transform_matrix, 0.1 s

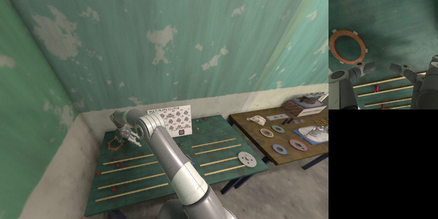R 576 482 66, -1 -1 -100, -7 -100 1, 35, tips 0 -31 157, 30 125 157, 0 27 160, -30 124 157. Base. Camera 26 159 864, 78 2 -63, 3 -100 0
matrix: 0.998 -0.066 -0.013 0.576 -0.066 -0.998 -0.012 0.482 -0.012 0.013 -1.000 0.066; gripper: 0.035; thumb: 0.000 -0.031 0.157; index: 0.030 0.125 0.157; middle: 0.000 0.027 0.160; ring: -0.030 0.124 0.157
base: 0.000 0.000 0.000

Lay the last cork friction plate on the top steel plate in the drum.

matrix: 0.996 -0.088 -0.004 0.590 -0.088 -0.996 -0.002 0.521 -0.004 0.002 -1.000 0.057; gripper: 0.030; thumb: 0.000 -0.032 0.160; index: 0.030 0.124 0.158; middle: 0.000 0.023 0.159; ring: -0.030 0.123 0.158
